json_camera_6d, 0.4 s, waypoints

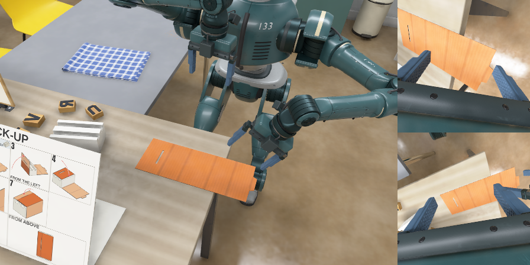R 31 -159 899, -5 71 70, 88 36 -30, 100. L 139 59 921, -54 54 65, 80 58 18, 110. Base. Camera 1562, 4 -70 -71
{"right": {"position": [0.031, -0.159, 0.899], "rotation": [0.465, -0.607, 0.644, 0.884, 0.359, -0.300], "gripper": 0.100}, "left": {"position": [0.139, 0.059, 0.921], "rotation": [0.281, -0.613, 0.739, 0.795, 0.580, 0.178], "gripper": 0.110}, "base": [0.000, 0.000, 0.000]}

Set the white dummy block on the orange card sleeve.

{"right": {"position": [-0.131, -0.137, 0.891], "rotation": [0.795, -0.349, 0.496, 0.596, 0.603, -0.530], "gripper": 0.100}, "left": {"position": [0.139, 0.060, 0.921], "rotation": [0.281, -0.613, 0.738, 0.795, 0.580, 0.179], "gripper": 0.110}, "base": [0.000, 0.000, 0.000]}
